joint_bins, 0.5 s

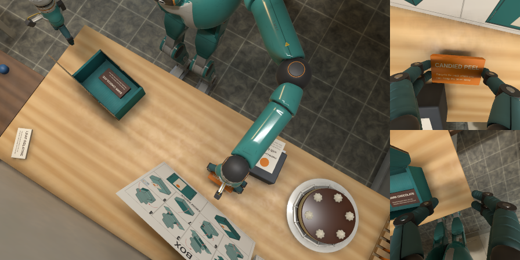R joints 75 67 -52 113 -92 97 -12, 439 -230 134, 8 -2 -100, -30 -95 0, 63, tips 0 -41 146, 12 39 147, -12 40 147. L joints 72 74 -67 62 -86 79 -85, 535 508 52, 6 0 -100, 2 -100 0, 90, tips 0 57 146, 12 -49 146, -12 -50 147. Torso joints 480. Base. Camera 636 466 1105, -17 -13 -98, -57 82 -1

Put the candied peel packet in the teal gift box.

135 126 126 52 123 132 120 202 128 119 128 128 138 128 128 138 128 149 137 126 189 128 145 187 152 128 128 128 128 128 128 128 128 128 129 128 128 128
